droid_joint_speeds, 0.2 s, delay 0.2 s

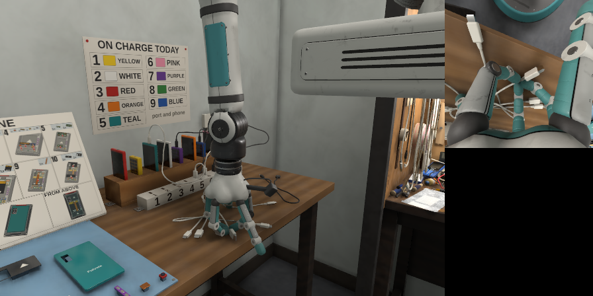R joints -14 60 124 -1 -5 -43, 386 80 1, 1 0 -100, 54 84 0, 2, tips 0 -9 134, 111 -36 131, 7 8 134, -5 6 134, -113 -37 129. Torso joints 851. Base. Camera -31 560 354, 65 -72 -23, -74 -67 -1

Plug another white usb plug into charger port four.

[0.00, 0.00, 0.00, 0.02, 0.00, -0.02, 1.00, 0.000, 0.039, -0.036, -0.030, 0.009, 0.025, -0.020, -0.027, -0.029, 0.023, -0.030, -0.034, 0.023, 0.006, 0.018, 0.000, 0.000, 0.000, 0.00]
